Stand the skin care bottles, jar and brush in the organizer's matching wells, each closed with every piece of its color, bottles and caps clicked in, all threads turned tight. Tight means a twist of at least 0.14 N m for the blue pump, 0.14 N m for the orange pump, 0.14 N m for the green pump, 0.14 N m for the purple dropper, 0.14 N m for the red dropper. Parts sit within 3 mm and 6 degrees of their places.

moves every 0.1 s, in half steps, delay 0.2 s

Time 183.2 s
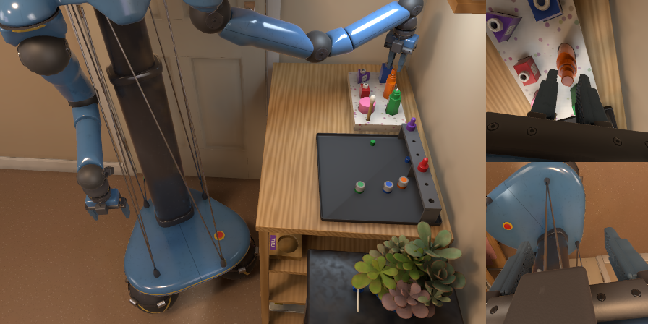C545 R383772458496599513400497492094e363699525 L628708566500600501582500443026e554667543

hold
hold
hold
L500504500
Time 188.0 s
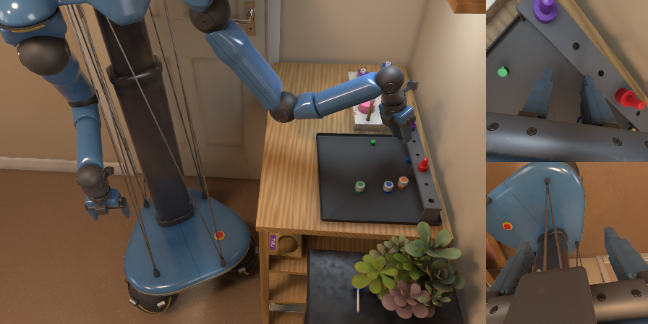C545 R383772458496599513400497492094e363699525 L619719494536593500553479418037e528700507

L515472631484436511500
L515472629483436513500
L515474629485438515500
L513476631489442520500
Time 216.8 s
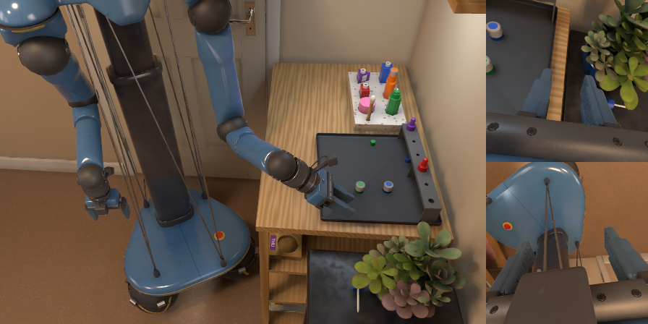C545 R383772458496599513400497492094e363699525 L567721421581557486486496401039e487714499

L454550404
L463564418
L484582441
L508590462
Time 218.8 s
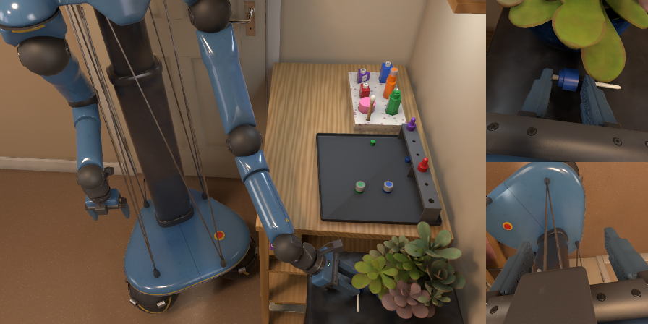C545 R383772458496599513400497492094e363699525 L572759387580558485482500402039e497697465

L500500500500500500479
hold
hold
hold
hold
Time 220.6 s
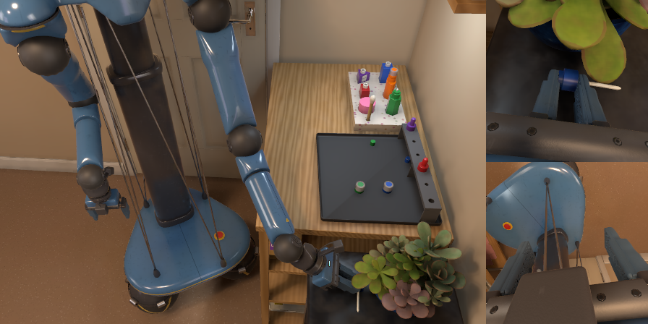C545 R383772458496599513400497492094e363699525 L572759388580558485482500402023e497697466

L454466510
L445458512
L443450514
L449432524
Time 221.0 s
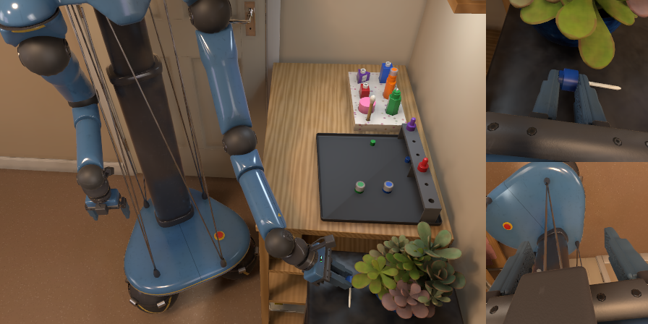C545 R383772458496599513400497492094e363699525 L565754389580558485482500402023e493702471

L458418538
L480422555498498500500
L501436570496496500500
L514454595494494500500
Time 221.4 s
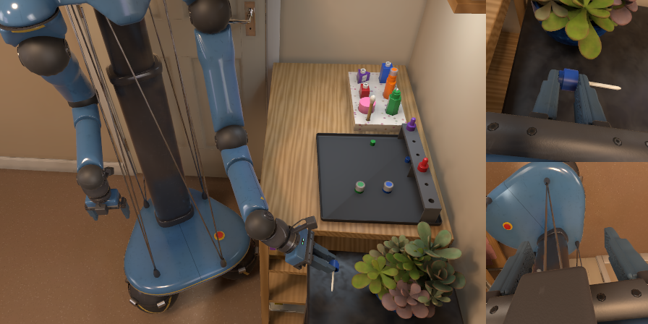C545 R383772458496599513400497492094e363699525 L553740394580558485481500402023e486708481

L521470617490490502500
L525482627486488501500
L525492631486486503500
L524498633486482507500
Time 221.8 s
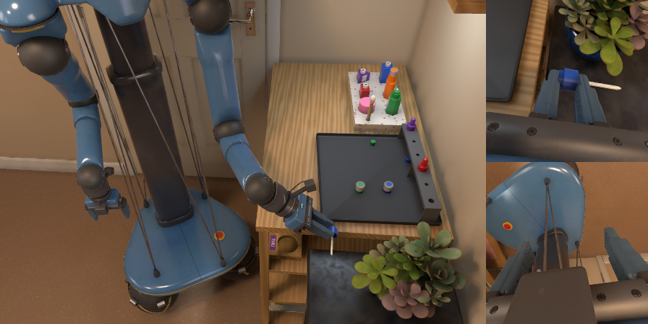C545 R383772458496599514400497492094e363699525 L555729415580558485485494401023e483714497

L525500631486480511500
L523504631487476515500
L520504633489474518500
L520504633493472518500
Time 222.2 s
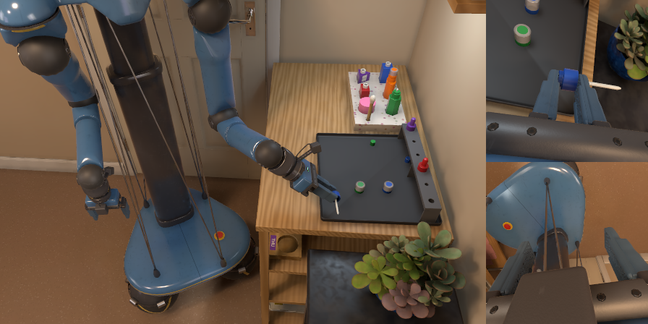C545 R383772458496599513400497492094e363699525 L561728444578561487498482402023e477717517

L520506633495470520500
L520506635497470520500
L520504635499472520500
L520504635501472520500
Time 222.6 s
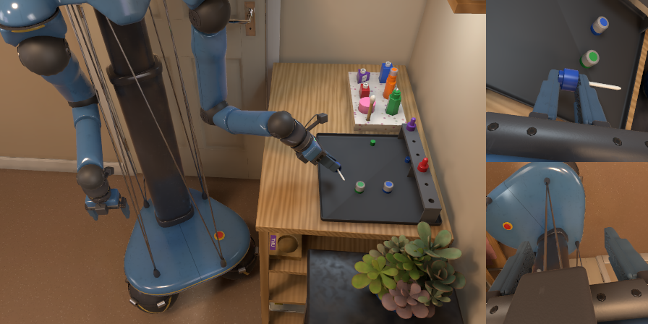C545 R383772458496599513400497492094e363699525 L566729473570572498521477405023e470716525

L520506635505474518500
L518510635507476516500
L516516633507480514500
L511522627511484514500
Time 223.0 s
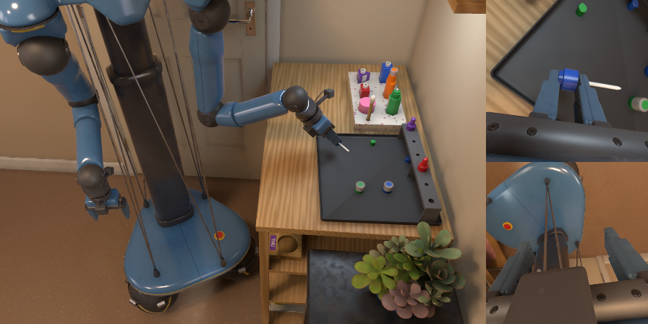C545 R383772458496599513400497492094e363699525 L571730507556582513545483412023e469717520

L507526616513488515500
L502532594511492514500
L497532566510496510500
L498530538508498506500
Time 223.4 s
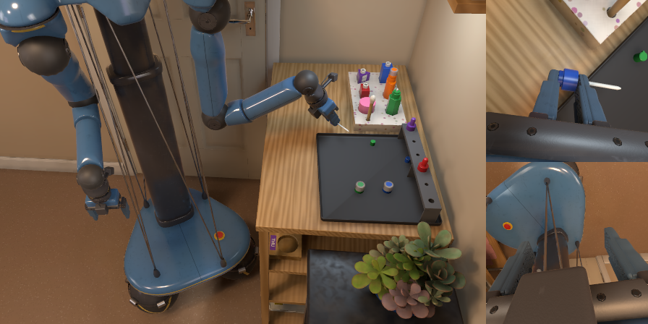C545 R383772458496599513400497492094e363699525 L573735533545586524555494417023e473717519

L499526514504498502500
L500514504
hold
L500500500
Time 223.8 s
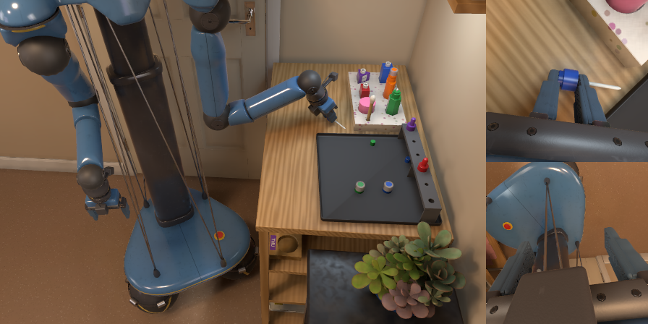C545 R383772458496599513400497492094e363699525 L572741540541587528557500418023e473717518

hold
hold
L500502500
L500502500500500500512
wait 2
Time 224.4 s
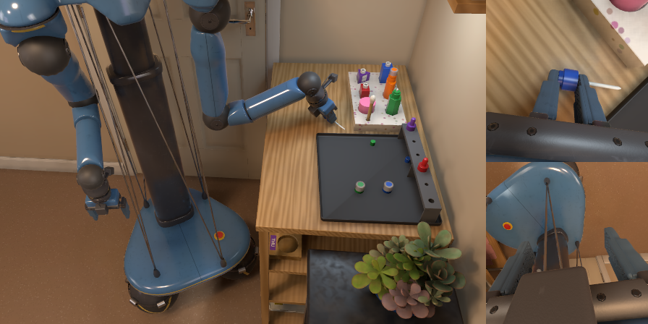C545 R383772458496599513400497492094e363699525 L572742540541587528557500418023e473717518

hold
hold
hold
L500498500
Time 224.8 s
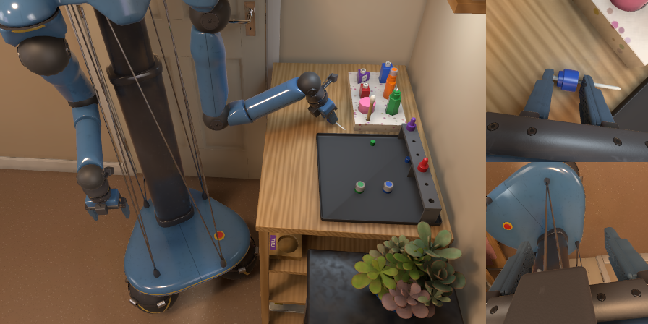C545 R383772458496599513400497492094e363699525 L572742540541587528557500418035e473717518

L494488496
L488476492498498500500
L490476492490486496500
L492484494480468489500
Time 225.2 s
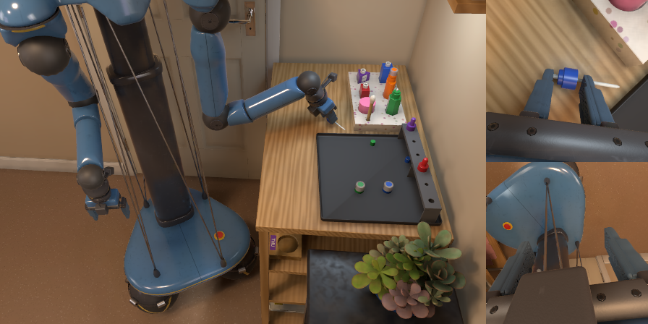C545 R383772458496599513400497492094e363699525 L571740540541587528557500418035e472717518

L494488494467444485500
L496492492453426480500
L498492494449418480500
L496494494447414482503
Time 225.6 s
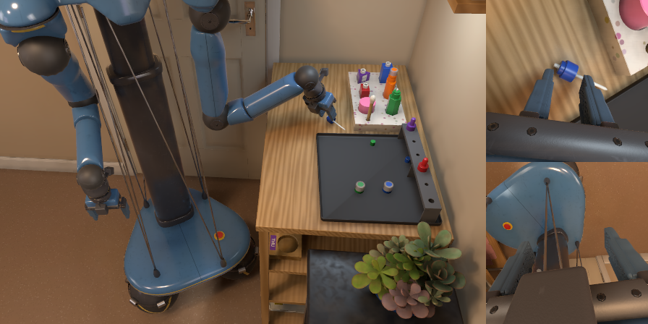C545 R383772458496599513400497492094e363699525 L570736538541588524579479442035e473717518

L496494492447412484500
L498494494449412486500
L498494494448412488500
L498496494446412490500
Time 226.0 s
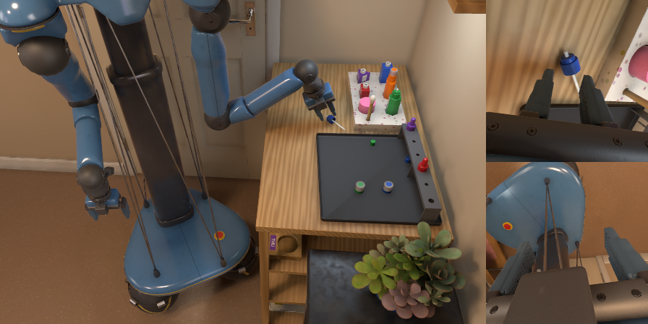C545 R383772458496599513400497492094e363699525 L569735537540591514590458515038e474717518

L498496492448412492500
L498496492448412496500
L498496494448412498500
L498496494448410500503
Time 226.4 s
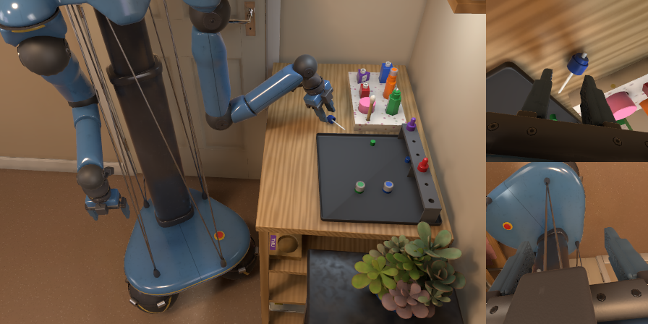C545 R383772458496599513400497492094e363699525 L569734535540592504553473581038e475717518

L498494492448410504500
L498494492448412506500
L498496492448412508500
L498496494448412510500
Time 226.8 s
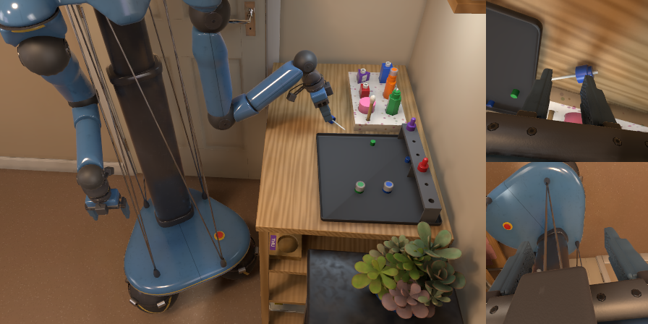C545 R383772458496599513400497492094e363699525 L568733533539592493479516596041e477717519

L498496494449410514500
L498494492449412516500
L498494492449412518500
L498496492449412520500
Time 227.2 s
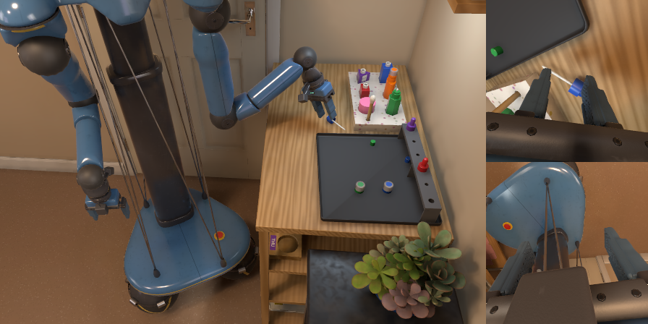C545 R383772458496599513400497492094e363699525 L568732532538591484428540557041e479717519

L498496490449412522500
L498494490451414524500
L498492490451416528500
L498492490453420528500
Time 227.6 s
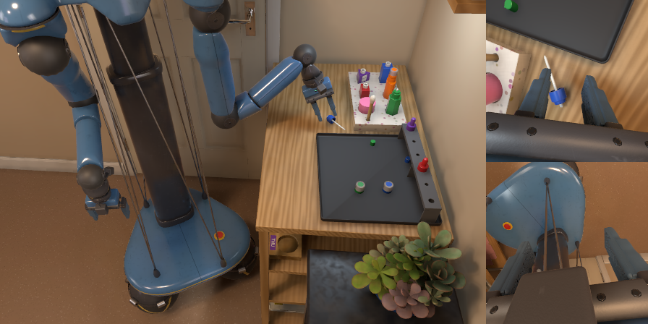C545 R383772458496599513400497492094e363699525 L567731530537589473408531474041e480717520

L498494492465438523500
L498496494475458515500
L498498496488478507500
hold
